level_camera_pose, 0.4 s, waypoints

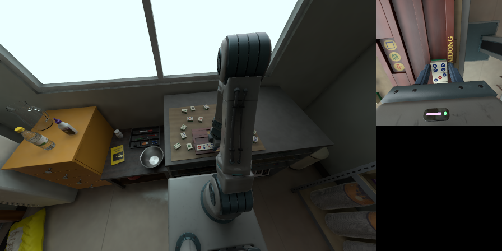R 157 696 378, -1 100 0, 13 0 -99, 46. Base. Camera 734, 0 79 61, 100 0 0
R539674344499600500513500401046 B500500500

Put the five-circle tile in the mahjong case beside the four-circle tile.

R539670345499600500514500401054
